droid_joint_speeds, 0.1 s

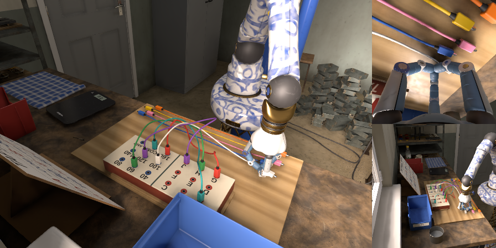R joints -24 30 5 113 -5 38 -52, 434 202 23, 0 -1 -100, 9 100 -1, 0, tips 0 -7 133, 7 4 133, -6 4 134. Torso joints 576. Base. Camera 968 263 521, -71 -41 -58, -52 85 3

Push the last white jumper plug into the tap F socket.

[-0.18, -0.06, -0.14, 0.10, 0.07, -0.04, 0.54, 1.00, 0.000, 0.000, 0.000, 0.000, 0.000, 0.000, 0.000, 0.000, 0.000, 0.000, 0.000, 0.000, 0.00]
